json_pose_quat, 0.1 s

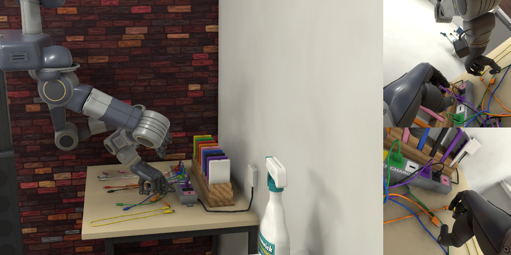R 394 -114 27, 7 -5 -100, 80 -60 9, 22, tips 17 21 106, 17 72 107, 6 43 74, -10 40 66, -22 39 60. L 463 4 140, 24 -53 -81, 2 84 -55, 10, tips 15 -29 124, 15 -64 125, 6 -44 74, -10 -41 66, -21 -39 59. Base. Camera -71 -1752 739, 34 91 -26, 94 -35 -1
{"right": {"position": [0.394, -0.114, 0.027], "rotation": [0.039, 0.894, 0.447, 0.021], "gripper": 0.022, "thumb": [0.017, 0.021, 0.106], "index": [0.017, 0.072, 0.107], "middle": [0.006, 0.043, 0.074], "ring": [-0.010, 0.040, 0.066], "little": [-0.022, 0.039, 0.060]}, "left": {"position": [0.463, 0.004, 0.140], "rotation": [0.118, -0.027, 0.951, -0.284], "gripper": 0.010, "thumb": [0.015, -0.029, 0.124], "index": [0.015, -0.064, 0.125], "middle": [0.006, -0.044, 0.074], "ring": [-0.010, -0.041, 0.066], "little": [-0.021, -0.039, 0.059]}, "base": [0.000, 0.000, 0.000]}

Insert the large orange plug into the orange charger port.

{"right": {"position": [0.395, -0.103, 0.019], "rotation": [0.044, 0.919, 0.391, 0.017], "gripper": 0.016, "thumb": [0.018, 0.025, 0.106], "index": [0.018, 0.068, 0.107], "middle": [0.006, 0.044, 0.075], "ring": [-0.010, 0.041, 0.066], "little": [-0.021, 0.039, 0.060]}, "left": {"middle": [0.006, -0.044, 0.073], "ring": [-0.010, -0.041, 0.065]}}
